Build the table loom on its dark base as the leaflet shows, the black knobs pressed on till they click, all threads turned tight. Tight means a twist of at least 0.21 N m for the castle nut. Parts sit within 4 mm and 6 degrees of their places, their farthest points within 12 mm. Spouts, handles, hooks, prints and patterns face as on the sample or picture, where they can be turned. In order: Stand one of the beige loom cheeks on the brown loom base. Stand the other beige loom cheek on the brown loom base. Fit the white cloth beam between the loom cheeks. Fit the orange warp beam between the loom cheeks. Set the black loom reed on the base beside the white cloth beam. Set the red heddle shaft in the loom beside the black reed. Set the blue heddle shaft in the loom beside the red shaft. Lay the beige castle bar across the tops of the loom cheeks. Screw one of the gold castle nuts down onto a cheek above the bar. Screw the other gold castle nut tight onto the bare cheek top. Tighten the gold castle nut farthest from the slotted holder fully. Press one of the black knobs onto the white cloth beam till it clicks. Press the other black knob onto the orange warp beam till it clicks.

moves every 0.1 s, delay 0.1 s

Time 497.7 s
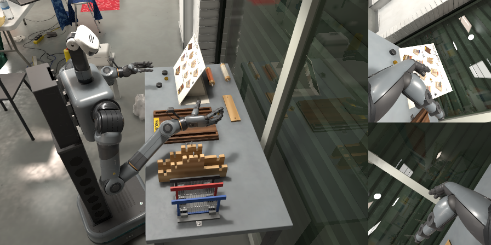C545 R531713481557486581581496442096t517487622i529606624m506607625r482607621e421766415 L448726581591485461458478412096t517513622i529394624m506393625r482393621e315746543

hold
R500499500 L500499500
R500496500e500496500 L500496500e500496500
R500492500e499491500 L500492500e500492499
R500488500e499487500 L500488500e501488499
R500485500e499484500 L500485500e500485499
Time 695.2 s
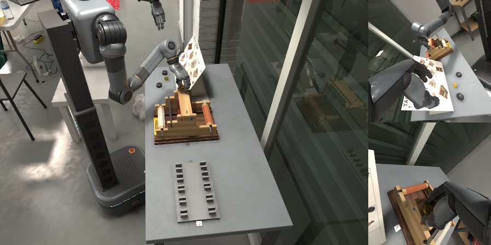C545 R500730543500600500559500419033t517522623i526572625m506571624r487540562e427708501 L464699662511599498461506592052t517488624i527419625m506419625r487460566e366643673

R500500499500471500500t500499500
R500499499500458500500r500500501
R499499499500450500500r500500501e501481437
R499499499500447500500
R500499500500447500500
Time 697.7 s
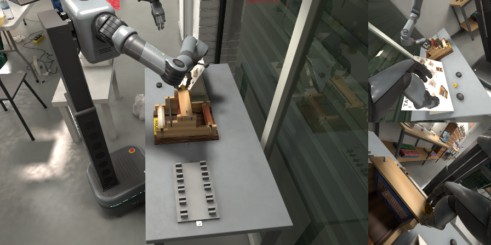C545 R500730543500600501412500453035t517521623i526572625m506572624r487540567e491662476 L464698662511599498461506592052t517488624i527419625m506419625r487460566e366643673

R499500500499447500500t500504500i500496500m500496500e520469526
R499500500499447500500t500505500i500495500m500495500
R499500499500450500500i500495500m500495500e505492510
R499500499500459500500t500504500i500495500m500495500
R500499499500475499500t500504500i500499500
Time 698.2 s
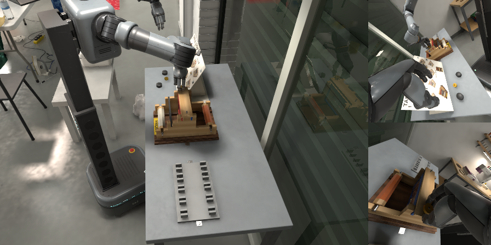C545 R500730543499600500490500400026t517525623i525569625m506567624r487540567e500649487 L464699662511599498461506592052t517488624i527419625m506419625r487460566e366643673

R499500500500501500500t500501500i500499500m500499500
R500501501500525500500t500507499i500495499m500498499r500500499
R500501501500542500500t501513497i499492498m500495498r500500497
R500501500500551500500t501514496i499491498m500494498
R501500499500554500500t503515495i499490497m500494497r500500497
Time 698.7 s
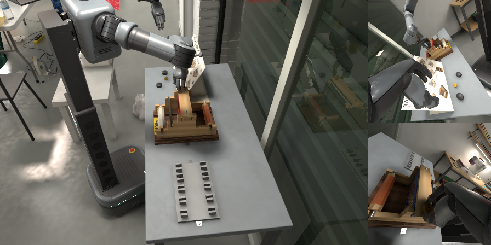C545 R500730543500600500459500409019t516530623i525567625m506563624r487540565e500650487 L465699662511599498461506592052t517488624i527419625m506419625r487460566e366643673

R500500499500554501500t503516494i499489496m500494497r500500497
R500500499500554501500t504518494i499488496m500493497r500500497e493493478
R500499499501554500500t504521492i499488496m500493497r500500497
R499499499501554500500t504521493r500500497
R499499499500554500500t504523492i499486496m500492497
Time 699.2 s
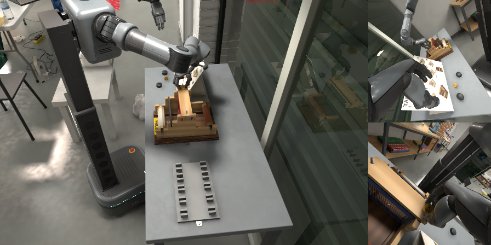C545 R501731543500600500402500479017t516530623i525566624m506562623r487540561e496648476 L465699662511599498461506592052t517488624i527419625m506419625r487460566e366643673

R498499499500554500500r500501498
R498499499501554500500e480475467
R498499499501554500500t505522493i499487497r500501498
R497499499501551500500t506520494i499488497m500494498r500501499
R497499499501542500500t506518494i499490497r500501499
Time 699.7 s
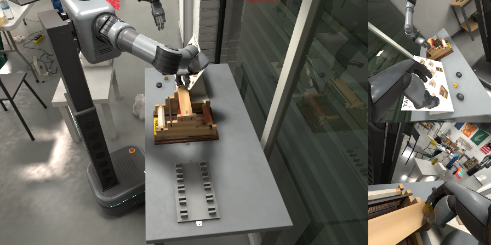C545 R501731542500600499440501580017t515530623i525565625m506561623r487542557e486637459 L465699662511599498461506592052t517488624i527419625m506419625r487460566e366643673

R497500499501534500500t505515496i499491497m500496499
R497500500500531499500t504510497i499493498m500498499
R497499500500528499500t503508498i499494498m500499499
R496499501501524500500
R496499501501522500500t503511497i499492498m500498499e488507490
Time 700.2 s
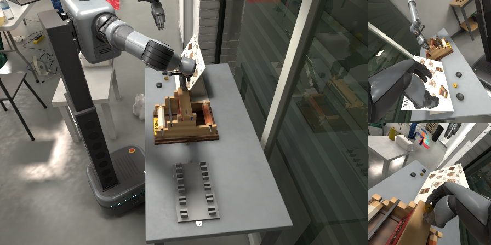C545 R501731542500600499499501600019t517529623i525566625m506562623r486542557e479629452 L465699662511599498461506592052t517488624i527419625m506419625r487460566e366643673

R496499501501522500500t504517495i499489497m500494498e485514487
R495499501501523500500t505523492i499486496m500492497
R495499502500531499500t505523492m500492497
R495499503500539499500m500491497
R496499501501545499500t505520494m500492497
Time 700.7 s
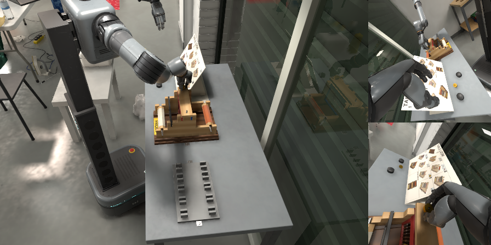C545 R501731542499600499549502587017t516530623i525566625m506562623r486542557e471637446 L465699662511599498461506592052t517488624i527419625m506419625r487460566e366643673

R497499501501550499500t505518494i499487496m500493497
R498499501500554499500t504515496i499489497m500494498
R499499501499554499500t503512497i499490498m500496499e481574528
R500499501499554499500t503510498i499491498m500497500
R500499501499554500500t502509498i499493498m500499500e489564551
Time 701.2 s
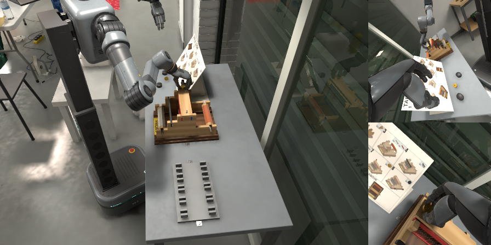C545 R500731542499600501600501509018t517529623i525566625m506561624r486542557e458672449 L464698662511599498461506592052t517488624i527419625m506419625r487460566e366643673

R500499502499549500500t501505499i500497499
R500499502499539499500t500501500i500501500m500501500
R500499501499525499500t501500499i500502500
R500499500499511500500t501500499i500503500m500502499
Rt501499500i500503500m500502500
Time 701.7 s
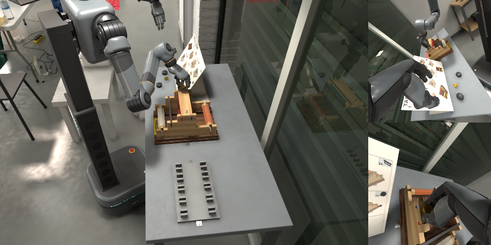C545 R500731543500600500581500442022t516527623i525567625m506562624r486542557e452696472 L464699662511599498461506592052t517488624i527419625m506419625r487460566e366643673

Rt501499500i500503500m500503500
Rt501494500i501505500m500508501r500499504
Rm500508501r500498506
Rt500496500r500498507
R500498501r500499505
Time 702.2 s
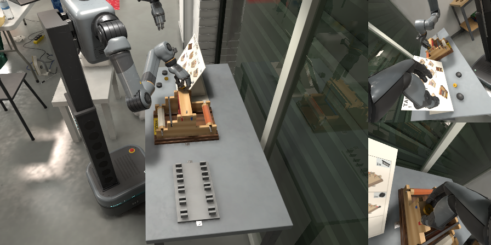C545 R500730543500600500581500441034t518521623i526573625m506571625r487541561e452696473 L464699662511599498461506592052t517488624i527419625m506419625r487460566e366643673

R500491501m500501500r500500504e476514514
R501483500e461522525
R503478501500497499500i500499500e474515522
R508475505499493498500r500500501e494507515
R515477509499488497500e509501507
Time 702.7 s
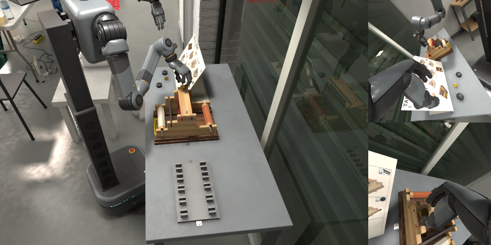C545 R501724544500600500582500443036t517520623i526573625m506572625r487540566e442703481 L464699662511599498461506592052t517488624i527419625m506419625r487460566e366643673

R519481512500484496500
R521482512500483496500
R520482513500483496500
R520482514501483496500
R520482513501483496500
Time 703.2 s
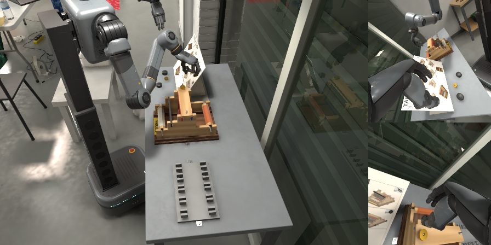C545 R512712551507600501596493472036t517520623i526572625m506572625r487540567e450701481 L465699662511599498461506592052t517488624i527419625m506419625r487460566e366643673

R520482513500483496500
R520482513500484496500e519490495
R520483512500484496500
R519483512501484496500
R514487509501488497500
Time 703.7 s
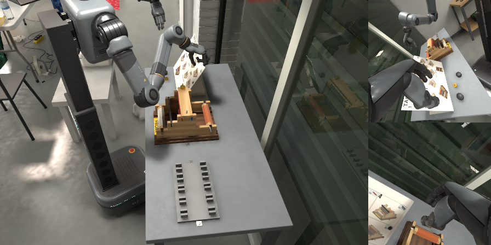C545 R523703557513599503599487500035t517520623i526572625m506572625r487540567e460696479 L465699662511599498461506592052t517488624i527419625m506419625r487460566e366643673

R509491506500492498500
R504496503
hold
R500500500501500500500
hold
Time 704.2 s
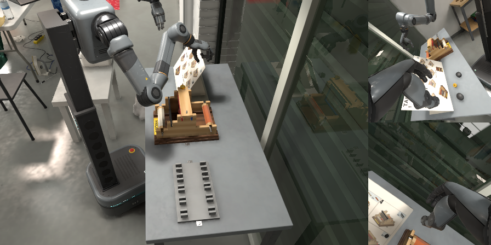C545 R527699560515599506598484513035t517520623i526572625m506572625r487540567e464694479 L464699662511599498461506592052t517488624i527419625m506419625r487460566e366643673

hold
R500499500
R500495500e501494499 L500495500e500495500
R500487500e501486499 L500487500e500487500
R500480499e501481500 L500479500e500481500
R499476499e501480501 L499476499e500479500
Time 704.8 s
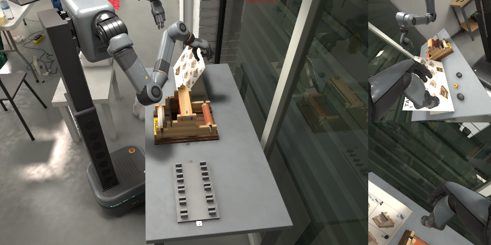C545 R528696561515599506598484513035t517520623i526572625m506572625r487540567e464691478 L465696662511599498461506592052t517488624i527419625m506419625r487460566e366640673

R499476500e501480501 L499476499e500479500
R500481500e500480500 L500481500e500480500
R500489500e498483498 L500489501e501485500
Re498492498
hold
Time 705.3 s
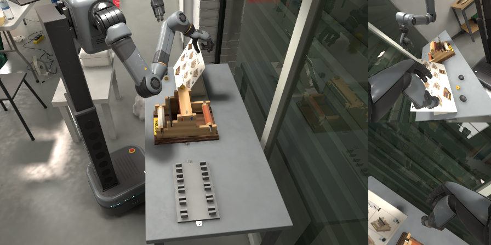C545 R527685560515599506598484513035t517520623i526572625m506572625r487540567e464680478 L464685662511599498461506592052t517488624i527419625m506419625r487460566e366629673

hold
hold
hold
B497500496
B489500483
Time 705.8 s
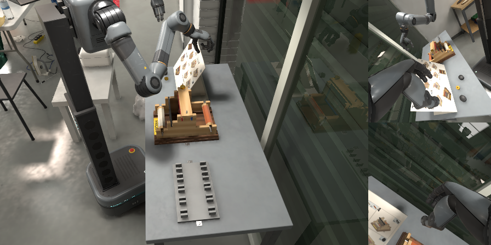C545 R527685560515599506598484513035t517520623i526572625m506572625r487540567e464680478 L464685662511599498461506592052t517488624i527419625m506419625r487460566e366629673

L500499498 B478501464
R497498496 B470501449
R496498493 B468502448
B474501458
B485501477
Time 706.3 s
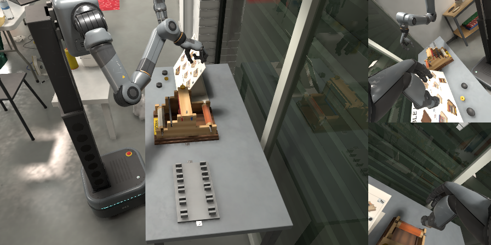C545 R516685531516599504599484498035t517520623i526572625m506572625r487540567e444680463 L469684642511599496476506597052t517488624i527419625m506419625r487460566e373629669

R504501506
R507502510 L506505509
R505502507
hold
L496497495
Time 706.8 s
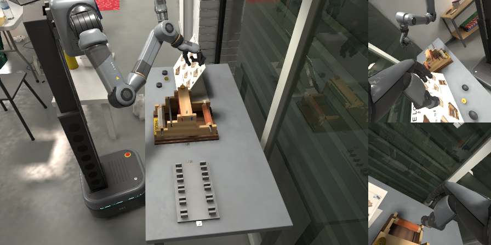C545 R515685530516599503599484496035t517520623i526572625m506572625r487540567e437680459 L470686641510599496477506597052t517488624i527419625m506419625r487460566e375629668

hold
hold
hold
hold
R500504503500498501500t499496500i500505500m500505500
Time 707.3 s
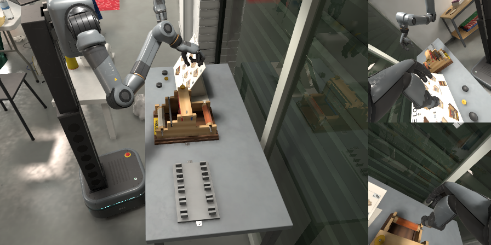C545 R514685529516599504599484496035t517520623i526572625m506572625r487540567e437680459 L470685640511599496478506597052t517488624i527419625m506419625r487460566e375629668

R496508502499495501500
R492514504499491502500
R490520508499488502500
R490524512498486503500
R490526514498485504500
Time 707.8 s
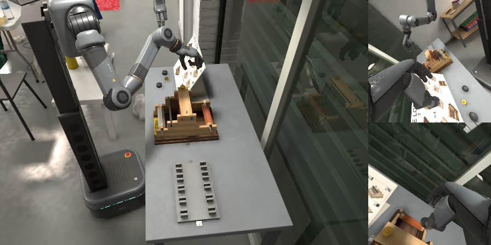C545 R511692532512599504598487512044t517517623i526577625m506577625r487540567e435680456 L469685639511599496478506597052t517488624i527419625m506419625r487460566e375629668

R490526513498484504500
R490526512498484503500
R489526511498484503500
R489526511498485503500
R490525512499485503500
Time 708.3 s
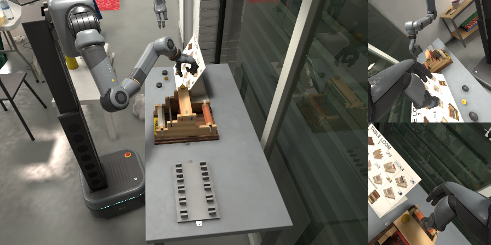C545 R505707539505600502591495541044t517517623i526577625m506577625r487540567e433679453 L470685640510599496478506597052t517488624i527419625m506419625r487460566e375629668

R490523512499486504500
R493516509499490503500
R496509505499494501500
R498504502
R499502500500499501500
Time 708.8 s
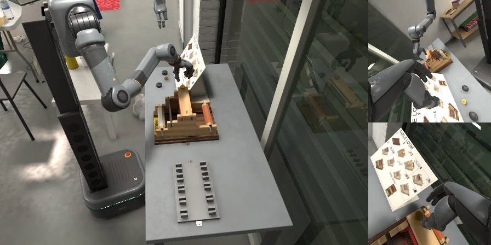C545 R501716543500600500581500558044t517517623i526577625m506577625r487540567e434678452 L470685640510599496478506597052t517488624i527419625m506419625r487460566e375629668

hold
hold
hold
R500503500t500501500i500499500m500498500
R499508500t501508499i500496499m500496499r500500499e499499498
R499514500t500503500i500497500m500498500r500499500
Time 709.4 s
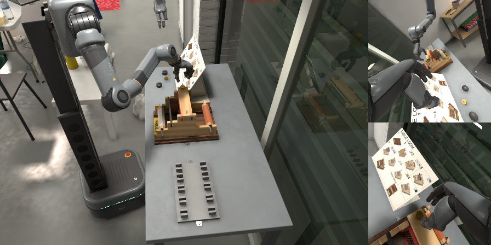C545 R501717543499600500581501558044t517517623i526577625m506577625r487540567e434678452 L470685640510599496478506597052t517488624i527419625m506419625r487460566e375629668

R500518499t500504500i500497500m500498500r500499500
R500520499t501512498i499493499m500494499r500500498
R499520499t500501500i500498500m500499500r500501500
R499517499t501509499i500494499m500494499r500501499
R499511499t499494502i500503501m500502501r500500501
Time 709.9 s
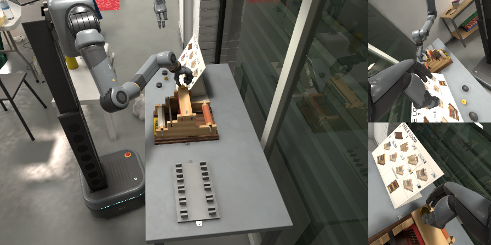C545 R500727543499600500581501558027t517527622i526570624m506571624r487540565e432679453 L470685640510599496478506597052t517488624i527419625m506419625r487460566e375629668

R500505500r500500501
Rt499493501
Rt500497500i500501500m500501500
hold
R500499500500498500500
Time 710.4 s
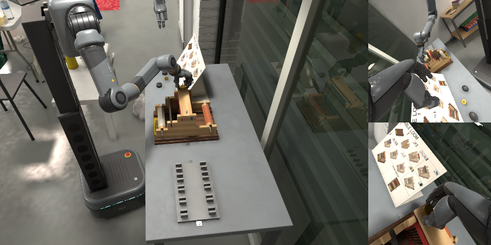C545 R500730543499600500581501558035t516521624i526573625m506573625r487540567e431679453 L470685640510599496478506597052t517488624i527419625m506419625r487460566e375629668

R499500500500487500500
R499500500500474499500
R500500499500462500500
R501500499500454501500
R502500499500452501500
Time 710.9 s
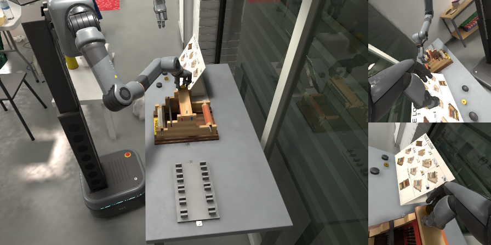C545 R500730543500600499555501583035t517521624i526572625m506573625r487540567e440670447 L469685640511599496478506597052t517488624i527419625m506419625r487460566e375629668

R502500499501453500500e540466507
R501499500501452500500
R500499501500449501500
R499498501500446501500
R500498501500445501500
